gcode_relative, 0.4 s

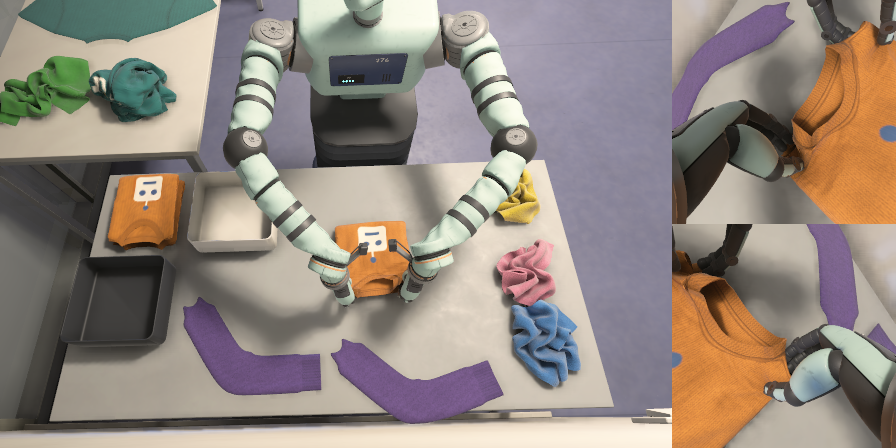R 616 -71 795, -47 0 -88, 86 22 -46, 19, tips 12 24 105, 18 55 105, 4 55 105. L 610 77 796, -47 0 -88, -87 20 46, 18, tips 13 -24 105, 18 -55 106, 4 -55 105. Base. Camera 912 -72 1797, -42 -2 -91, 2 100 -3

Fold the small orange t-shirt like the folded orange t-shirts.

T1 G91 G1 X25.4 Y1.3 Z0.5 A0.0 B-7.1 C0.1 S24.8
T1 M100 (thumb) 0.0 -1.2 0.1
T1 M100 (index) 0.0 1.2 0.4
T1 M100 (middle) 0.0 1.5 0.2
T2 G91 G1 X25.0 Y-1.6 Z0.2 A0.1 B-7.1 C0.0 S24.2
T2 M100 (thumb) 0.1 1.5 -0.2
T2 M100 (index) 0.0 -1.4 0.0
T2 M100 (middle) 0.1 -1.3 -0.1
